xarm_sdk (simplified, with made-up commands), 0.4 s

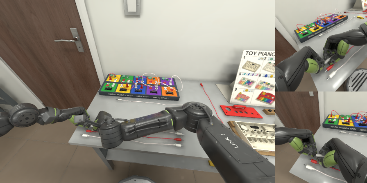R 341 242 14, -4 63 -77, 100 3 -2, 5, tips 15 33 124, 16 62 125, 6 44 74, -10 40 66, -21 39 60. L 342 274 15, -11 -41 -91, -96 29 -2, 0, tips 15 -41 124, 17 -53 126, 7 -43 68, -10 -41 61, -22 -40 55. Base. Head 6 42. Camera 103 11 468, 74 7 -67, 10 -100 0
right.set_servo_cartesian([340.8, 242.4, 13.6, -178.6, -39.2, 91.0])
right.set_gripper_position(43)
right.move_thumb(15.4, 33.0, 123.7)
right.move_index(16.0, 62.0, 125.2)
right.move_middle(6.4, 43.7, 74.4)
right.move_ring(-10.0, 40.2, 66.3)
right.move_little(-21.0, 39.3, 59.5)
left.set_servo_cartesian([341.7, 273.9, 14.8, -179.0, -24.9, -107.3])
left.set_gripper_position(0)
left.move_thumb(15.2, -41.4, 124.0)
left.move_index(17.5, -52.7, 125.9)
left.move_middle(6.7, -43.4, 68.4)
left.move_ring(-9.9, -41.1, 60.7)
left.move_little(-21.6, -40.0, 55.0)
base.move(0.0, 0.0, 0.0)
head.move(5.7, 42.0)

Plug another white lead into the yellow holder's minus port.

right.set_servo_cartesian([340.5, 242.2, 12.0, -178.4, -39.1, 90.9])
right.set_gripper_position(1)
right.move_thumb(15.4, 36.8, 122.8)
right.move_index(15.9, 58.1, 124.3)
right.move_middle(6.4, 43.7, 71.6)
right.move_ring(-10.0, 40.2, 63.4)
right.move_little(-21.0, 39.3, 57.6)
left.set_servo_cartesian([342.0, 273.9, 13.0, -179.0, -24.8, -107.3])
left.set_gripper_position(4)
left.move_thumb(15.5, -46.3, 123.0)
left.move_index(17.2, -48.7, 124.7)
left.move_middle(6.7, -43.5, 68.7)
left.move_ring(-10.0, -40.8, 61.3)
left.move_little(-21.5, -40.1, 55.3)
base.move(-0.3, 0.2, 0.0)
